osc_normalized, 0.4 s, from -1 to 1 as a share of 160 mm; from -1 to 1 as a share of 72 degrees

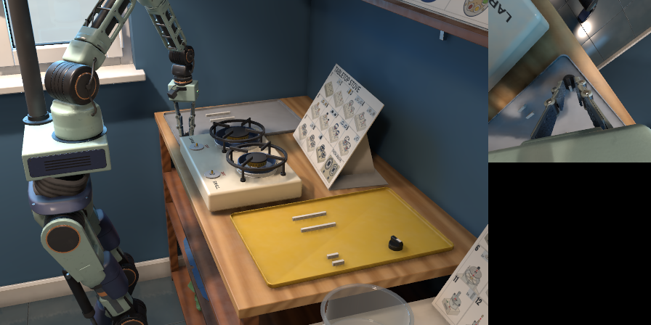R 392 329 869, 0 1 -100, -91 42 0, 24. Base. Camera 49 -1535 1667, 26 86 -44, 96 -29 -1

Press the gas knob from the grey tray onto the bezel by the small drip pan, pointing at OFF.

[0.000, 0.000, 0.000, 0.000, 0.000, 0.000, 1.00, 0.000, 0.000, 0.000]
